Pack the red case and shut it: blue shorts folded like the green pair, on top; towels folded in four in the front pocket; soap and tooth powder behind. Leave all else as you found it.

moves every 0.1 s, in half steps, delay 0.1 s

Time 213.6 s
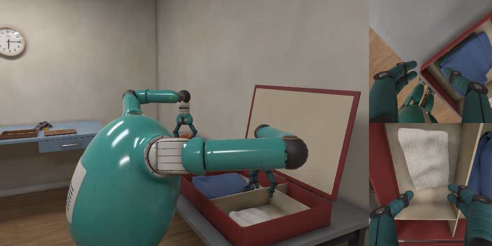C511 R581625510502600502449500586069t500456646i512542646m488542646e576563434 L502597608504600508596498471054t500536646i512465647m488465646e428542623

R507552504499492502500
R507554504499494502500
R506554506499494502500
R505550503499494502500
R503532502499494502500
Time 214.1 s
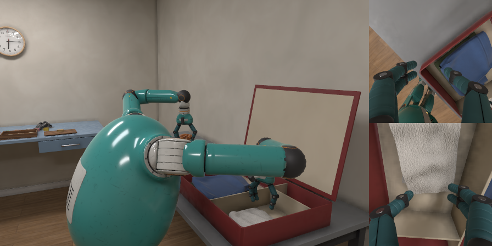C511 R582639511500600500443500582069t500456646i512543646m488542646e576571436 L502597608504600508596498471054t500536646i512465647m488465646e428542623

R500510500500498500500
R500500500
hold
R500502500
R500512500500496500500e501498503
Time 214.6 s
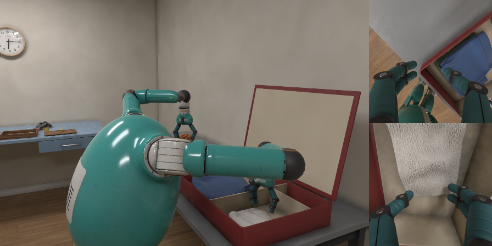C511 R582640511500600500443500582069t500456646i512543646m488542646e576572436 L502597608504600508596498471054t500536646i512465647m488465646e428542623

R500524500500490500500
R500530500500488500500
R500530500500488500500
R500526500
R500520500
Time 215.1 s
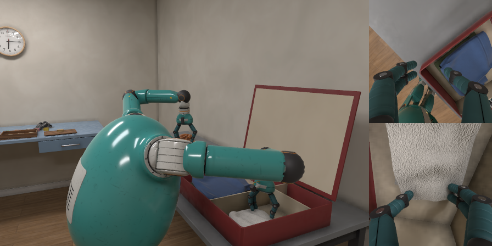C511 R583647511500600500436500577069t500456646i512543646m488542646e576574437 L502597608504600508596498471054t500536646i512465647m488465646e428542623

R500518500
R500518500
hold
Rt500499500m500502501
Ri500502501
hold
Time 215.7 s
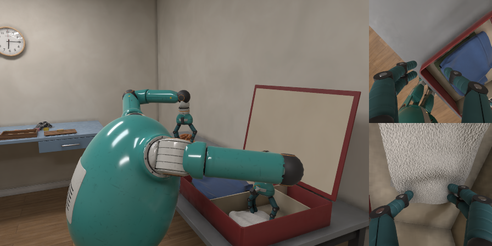C511 R582650511499600501436499576068t500456646i512542646m488542647e576576437 L502597608504600508596498471054t500536646i512465647m488465646e428542623

hold
Ri500500501m500501500
Rt500506500i500496501m500496500
Rt500511499i500492500m500492499
Rt500515498i500489499m500489499
R501510498t500513498i500488499m500488499
Rt500507499
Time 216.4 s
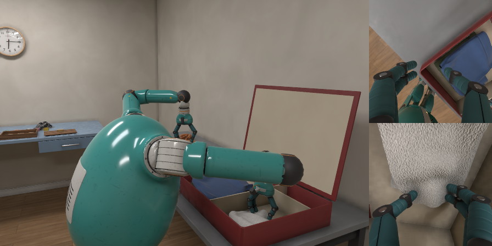C511 R582650512499600501435499576050t500469644i512538646m488535646e576576438 L502597609504600508596498471054t500536646i512465647m488465646e428542623

Ri500490500
Rt500499501i500493501m500497500
Rt500495501i500497500m500501500
Rt500492501i500499500m500503500
Rt500492501m500503501
Rt500494501i500498501m500503501
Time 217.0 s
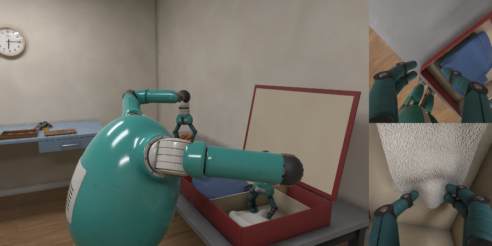C511 R582650512499600501435499576055t500465645i512539646m488535646e576576438 L502597608504600508596498471054t500536646i512465647m488465646e428542623

R503508495t500499501i500496501m500500501
Rt500506499m500496499
Rt500514497i500490499m500490498
Rt500521495i500484498m500484497
Rt500520494i500481497m500482496
Rt500512497i500483498m500486498
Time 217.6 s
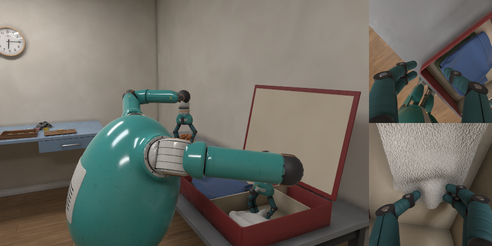C511 R582650512499600501435498576035t500479642i512535646m488527645e576576438 L502597609504600508596498471054t500536646i512465647m488465646e428542623

Rt500504500m500492499
Rt500496503i500493500m500499501
Rt500489504i500498501m500505502
Rt500485504i500501502m500509502
Rt500486503m500509502
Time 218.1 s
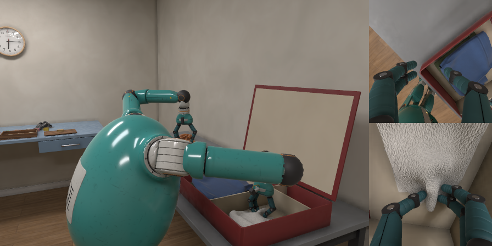C511 R582650512499600501436499577029t500479644i512529646m488522645e576576438 L502597609504600508596498471054t500536646i512465647m488465646e428542623

Rt500489502i500500501m500509502
Rt500493501m500507501
Rt500495500m500506501
Rt500501500i500497501m500501501
Rt500510498i500494499m500493499
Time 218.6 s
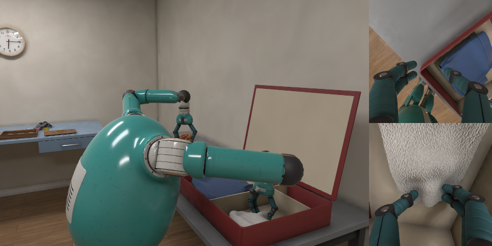C511 R582650511499600501436499577047t500467646i512531646m488530647e576576438 L502597608504600508596498471054t500536646i512465647m488465646e428542623

Rt500521494i500486497m500485496
Rt500528489i500478494m500478493
Rt500521492
Rt500509498i500484497m500489498
Rt500503501i500489499m500494500
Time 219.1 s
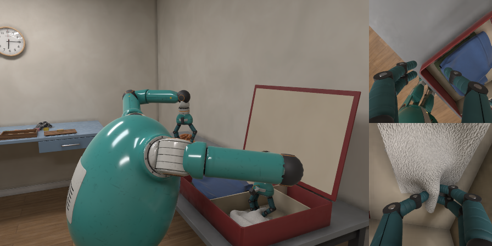C511 R582650512499600501436499576012t500489640i512521644m488515643e576576438 L502597609504600508596498471054t500536646i512465647m488465646e428542623

Rt500499502i500492500m500497501
Rt500489505i500500502m500507503
Rt500487505m500508503
Rt500493503i500501501m500503502
Rt500505499i500496499m500496499
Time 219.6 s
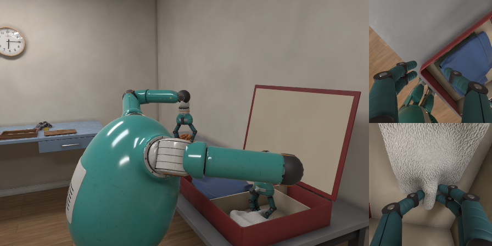C511 R582650511500600501436499577026t500478646i512523646m488519647e576576438 L502597608504600508596498471054t500536646i512465647m488465646e428542623

Rt500513496i500492498m500491497
Rt500517494i500488497m500488496
Rt500516493i500486496m500487495
Rt500517492i500483495m500485494
Rt500517491i500481494m500484493
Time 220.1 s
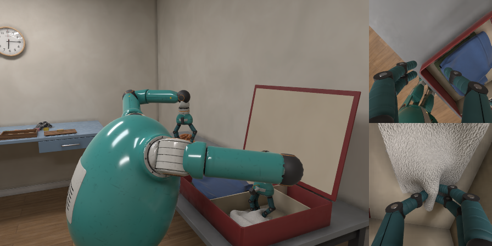C511 R582650512499600501436499576010t500489643i512520645m488513645e576576438 L502597609504600508596498471054t500536646i512465647m488465646e428542623

Rt500518490i500480493m500483493
Rt500518490i500479493m500482493
hold
Rt500519490
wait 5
R505498491499502497500
R503488490501502494500
R502480492502502492500m500482492
R499474497502502492500i500481493
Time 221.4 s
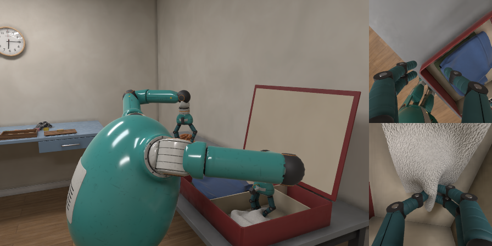C511 R582647511503600502436500577008t500490643i512517645m488512645e576574436 L503597608504600508596498471054t500536646i512465647m488465646e428542623

R498474499502502492500
R498472499503502490500t500520489
R494460494504504489500m500482492
R490448490508506486500
R491444488510506483500
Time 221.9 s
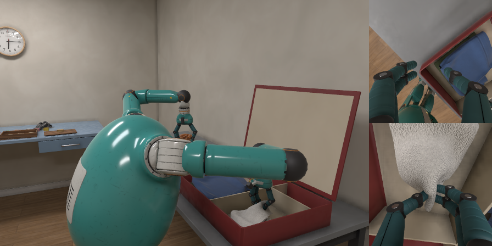C511 R581637509513599506439503579007t500489643i512516645m488512645e576569431 L503597608504600508596498471054t500536646i512465647m488465646e428542623

R491444488510508483500e495464472
R490444490509508484500e496462475
R488442489509506484500
R488446489509506484500
R490446490509508484500
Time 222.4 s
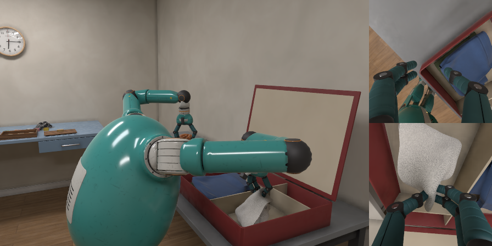C511 R579622506529595514444505583007t500489643i512516645m488511645e575560424 L503597609504600508596498471054t500536646i512465647m488465646e428542623

R492468493506506490500
hold
hold
hold
R500500500
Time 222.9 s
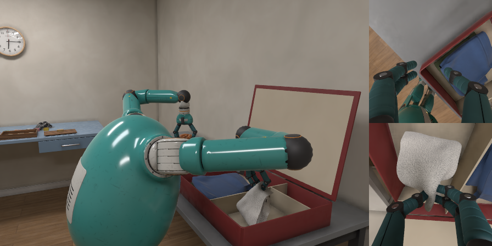C511 R578618506534593516447505584007t500490643i512516645m488511645e574558423 L503597608504600508596498471054t500536646i512465647m488465646e428542623

hold
hold
hold
hold
hold
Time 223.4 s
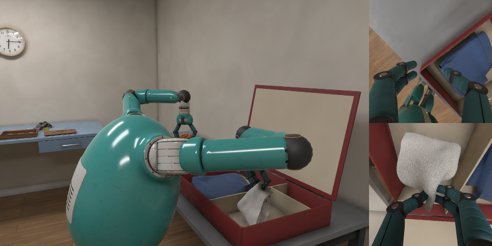C511 R578618506534593516447505584007t500490643i512516645m488511645e574558423 L503597608504600508596498471054t500536646i512465647m488465646e428542623

hold
hold
hold
hold
hold
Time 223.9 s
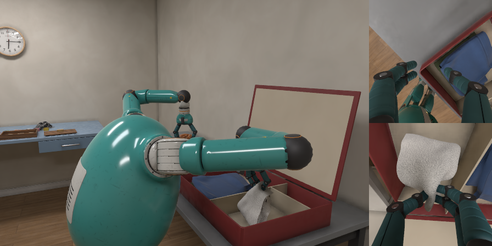C511 R578618506534593516447505584007t500490643i512516645m488511645e574558423 L503597608504600508596498471054t500536646i512465647m488465646e428542623

hold
hold
hold
hold
hold
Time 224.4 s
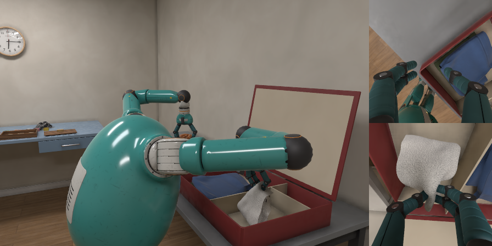C511 R578618506534593516446505584007t500490643i512516645m488511645e574558423 L502597608504600508596498471054t500536646i512465647m488465646e428542623

hold
hold
hold
hold
hold
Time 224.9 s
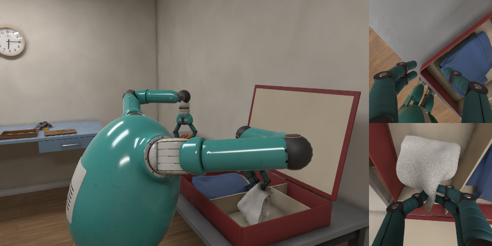C511 R578618506534593516447505584007t500490643i512516645m488511645e574558423 L502597608504600508596498471054t500536646i512465647m488465646e428542623

hold
hold
hold
hold
hold
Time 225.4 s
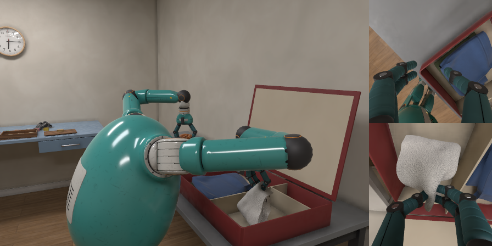C511 R578618506534593516447505584007t500490643i512516645m488511645e574558423 L502597608504600508596498471054t500536646i512465647m488465646e428542623

hold
hold
hold
hold
hold
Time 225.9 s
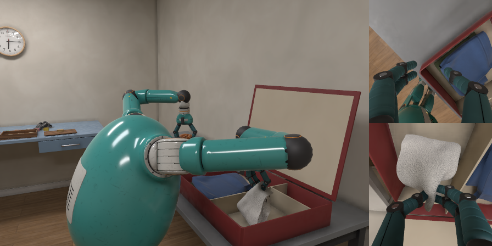C511 R578618506534593516447505584007t500490643i512516645m488511645e574558423 L502597608504600508596498471054t500536646i512465647m488465646e428542623

hold
R507472500503502495500
R512446500507502488500
R513434501511504485500
R512436502510504487500
R515436502508504486500
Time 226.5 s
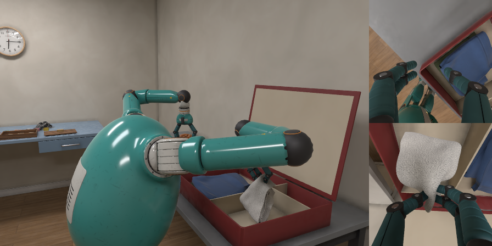C511 R580607506542589520449505586007t500490643i512516645m488511645e573553420 L502597608504600508596498471054t500536646i512465647m488465646e428542623

R514436503509504484500
R513436501509504484500
R513436501508504486500e491468488
R513438501508504486500
R514438503508504486500
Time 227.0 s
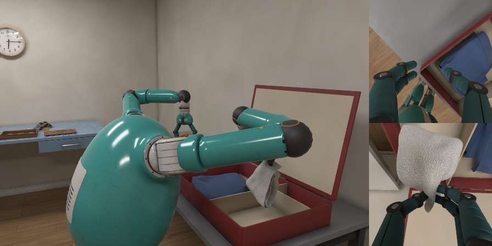C511 R584589506554580525452505587007t500490643i512516645m488511645e570545418 L502597608504600508596498471054t500536646i512465647m488465646e428542623

R525440509508502486500
R537440516507502488500
R542442519508502491500
R542442519508500491500
R542442519506500490500
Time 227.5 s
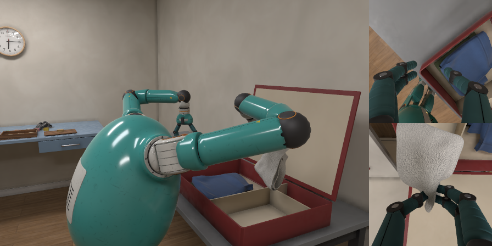C511 R593573510562572530454504589006t500490643i512515645m488511645e570541419 L503597608504600508596498471054t500536646i512465647m488465646e428542623

R542440519506502490500
R541442521506502490500
R541442521506502490500
R540442518507502488500e497480514
R540442518507500488500
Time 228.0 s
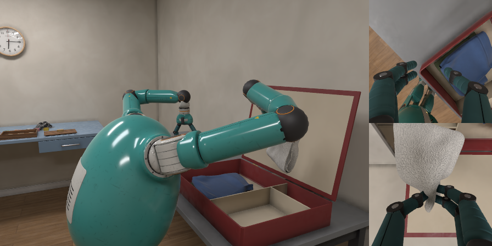C511 R604557515569565532455503589006t500490643i512515645m488511645e569537424 L503597608504600508596498471054t500536646i512465647m488465646e428542623

R540440518506500490500
R538446517506502490500
R524466511
hold
R500498500
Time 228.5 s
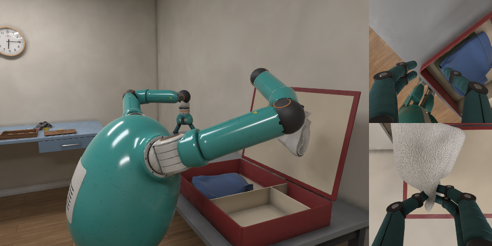C511 R613544519574558534456503590006t500490643i512515645m488511645e569535428 L503597609504600508596498471054t500536646i512465647m488465646e428542623

hold
hold
hold
hold
hold
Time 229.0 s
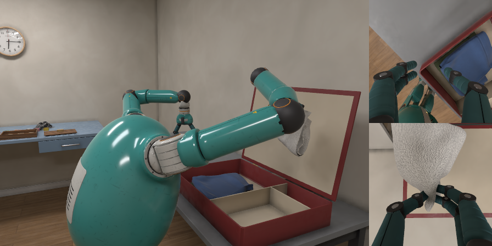C511 R613544519574558534456503590006t500490643i512515645m488511645e569535428 L503597608504600508596498471054t500536646i512465647m488465646e428542623

hold
hold
hold
hold
hold
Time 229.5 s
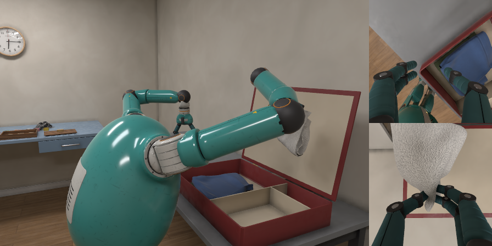C511 R613544519574558534456503590006t500490643i512515645m488511645e569535428 L502597608504600508596498471054t500536646i512465647m488465646e428542623

hold
hold
hold
hold
hold
